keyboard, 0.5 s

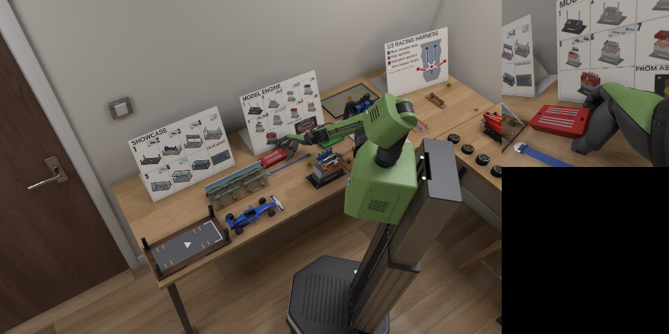R 148 1427 1276, -58 71 -40, -56 0 83, 68, tips 15 5 124, 24 88 126, 6 88 125, -10 40 66. Base. Camera 1447, 0 77 64, 100 0 0

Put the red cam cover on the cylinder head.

> f1 x11 thumb 0 7 0 index 0 -4 0 middle 0 -5 0
